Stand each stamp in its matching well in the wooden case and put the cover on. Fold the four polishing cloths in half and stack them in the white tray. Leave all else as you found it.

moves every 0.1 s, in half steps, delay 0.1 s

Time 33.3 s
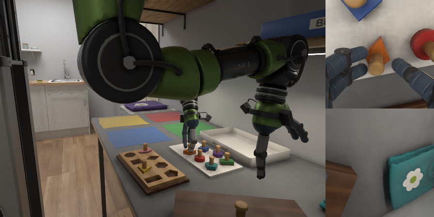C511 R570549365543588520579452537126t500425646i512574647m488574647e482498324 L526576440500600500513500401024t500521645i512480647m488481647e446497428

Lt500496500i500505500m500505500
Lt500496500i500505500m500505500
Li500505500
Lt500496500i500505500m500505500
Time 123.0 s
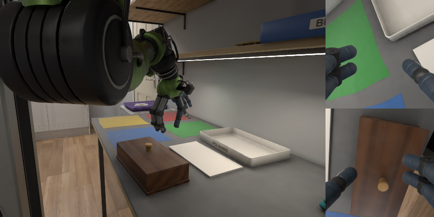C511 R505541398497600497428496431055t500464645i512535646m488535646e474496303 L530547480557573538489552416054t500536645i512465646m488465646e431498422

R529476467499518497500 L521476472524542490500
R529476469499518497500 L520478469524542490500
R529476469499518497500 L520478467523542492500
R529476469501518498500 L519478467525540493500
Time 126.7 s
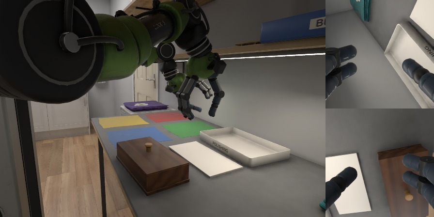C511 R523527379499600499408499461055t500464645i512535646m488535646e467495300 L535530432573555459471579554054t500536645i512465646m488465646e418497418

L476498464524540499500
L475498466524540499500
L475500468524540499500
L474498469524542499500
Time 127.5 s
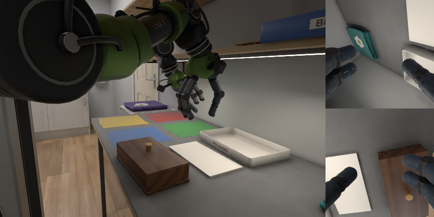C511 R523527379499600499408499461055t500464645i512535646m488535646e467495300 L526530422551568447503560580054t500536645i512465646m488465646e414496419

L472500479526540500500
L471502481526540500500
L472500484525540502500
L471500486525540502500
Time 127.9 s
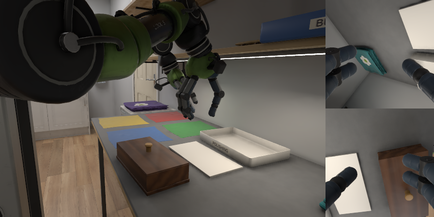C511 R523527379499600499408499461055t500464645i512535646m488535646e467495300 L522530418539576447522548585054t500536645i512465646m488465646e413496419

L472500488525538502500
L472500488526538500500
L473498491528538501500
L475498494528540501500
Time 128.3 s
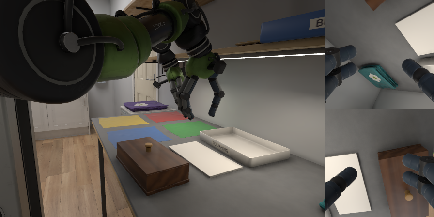C511 R523527379499600499408499461055t500464645i512535646m488535646e467495300 L517530416527584452541535584054t500536645i512465646m488465646e411495421

L476498496527540503500
L475498498527540503500
L476496501527538503500
L476494501527538503500
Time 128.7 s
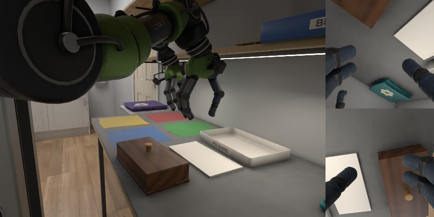C511 R523527379499600499408499461055t500464645i512535646m488535646e467495300 L513530416516591461559523578054t500536645i512465646m488465646e410495422

L477494503529536504500
L479492504529538504500
L480492507530538502500
L482490507530538502500
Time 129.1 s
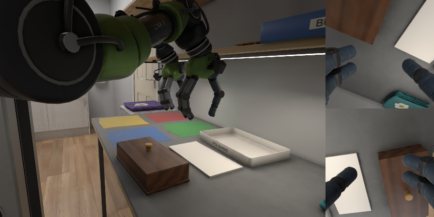C511 R523527379499600499408499461055t500464645i512535646m488535646e467495300 L509529417507596474574513566054t500536645i512465646m488465646e409495424

L483490508530536502500
L485488509529536504500
L487488510527532503500
L488488508523528503500
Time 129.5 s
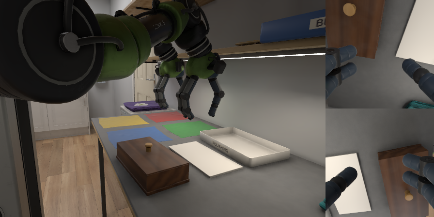C511 R523527379499600499408499461055t500464645i512535646m488535646e467495300 L507528419502599490586504551054t500536645i512465646m488465646e408495425

L491492507516520503500
L494494504512514503500
L497496503506508501500
hold
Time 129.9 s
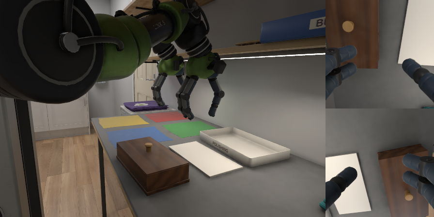C511 R523527379499600499408499461055t500464645i512535646m488535646e467495300 L505527420500600499591501541054t500536645i512465646m488465646e408495426

hold
L498500499
hold
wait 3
B500504500
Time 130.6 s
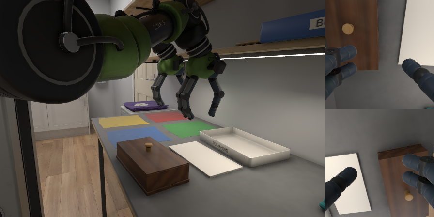C511 R523527379499600499408499461055t500464645i512535646m488535646e467495300 L505527420500600500592500540054t500536645i512465646m488465646e407495426

B500512500
B500521500
B500530500
B500539500
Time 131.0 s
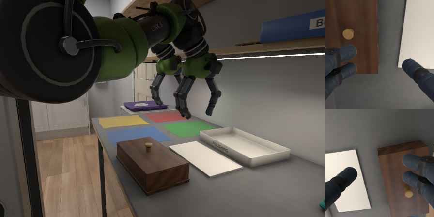C511 R520527385499600500408499461055t500464645i512535646m488535646e464495307 L503527426500600500592500540054t500536645i512465646m488465646e404494433

B500547500
B500553500
B500558500
B500562500
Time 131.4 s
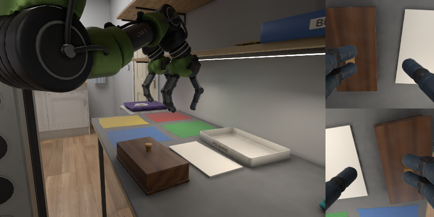C511 R511527405499600499408499461055t500464645i512535646m488535646e455495326 L493527446500600500592500540054t500536645i512465646m488465646e395494452

B501566500
B501569500
B500571500
B500571500
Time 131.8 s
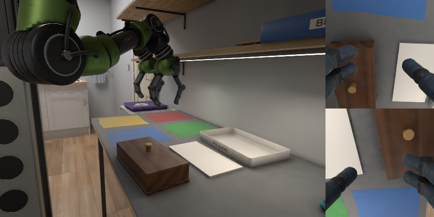C511 R499527430499600499408499461055t500464645i512535646m488535646e443494352 L482527471500600500592500540054t500536645i512465646m488465646e384495477

B500570500
B500568500
B500565500
B500560500
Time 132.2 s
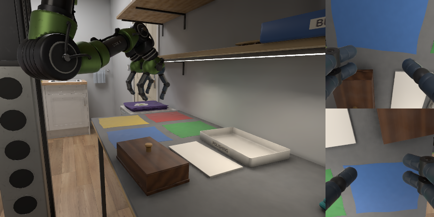C511 R487527456499600499408499461055t500464645i512535646m488535646e431495377 L469527497500600500592500540054t500536645i512465646m488465646e372495503

B500554500
B500548500
B501541500
B501533500
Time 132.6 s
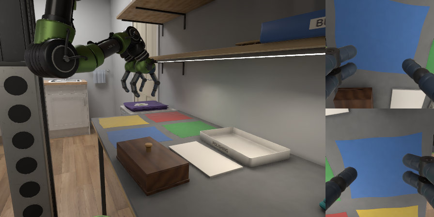C511 R478527475499600499408499461055t500464645i512535646m488535646e423494395 L461527516500600499592500540054t500536645i512465646m488465646e363495521

B500524500
B500515500
B500507500
hold
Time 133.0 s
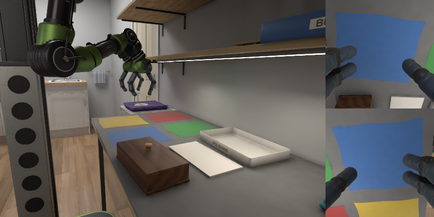C511 R476527481499600499408499461055t500464645i512535646m488535646e419494402 L458527522500600499592500540054t500536645i512465646m488465646e360495528

hold
hold
hold
hold
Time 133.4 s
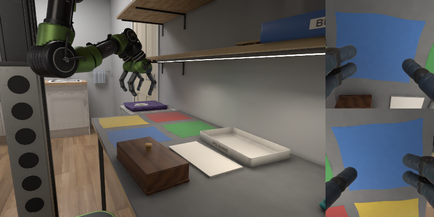C511 R476527480499600499408499461055t500464645i512535646m488535646e420494402 L458527522500600500592500540054t500536645i512465646m488465646e360495528

hold
R498506499e500506500 L498506499e500506500
R499516497e500518500 L499516497e500518500
R499532497e500532500 L499532497e500532500
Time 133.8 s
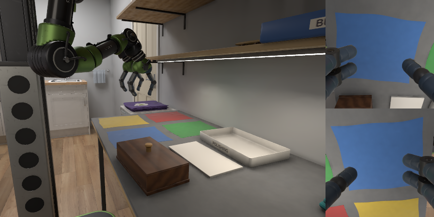C511 R476528481499600499408499461055t500464645i512535646m488535646e420495402 L458528522500600500592500540054t500536645i512465646m488465646e360495528

R498546499e500544500 L500546500e500544500
R500560500e499550497 L500560500e497550501
R500566500e499552497 L499566502e496552500
R500562500e499554497 L498562499e497552501
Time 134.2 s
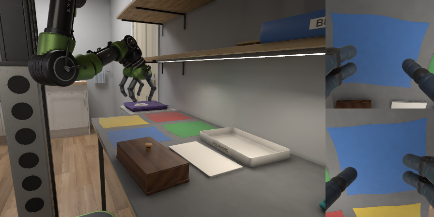C511 R476537481499600499408499461055t500464645i512535646m488535646e419503402 L458536522500600500592500540054t500536645i512465646m488465646e360503528

R498558499e501554498 L498556499e497554501
R498550499e500554500 L498550499e500554500
R498552499e500554500 L498552499e500554500
R498552499e500554500 L498552499e500554500
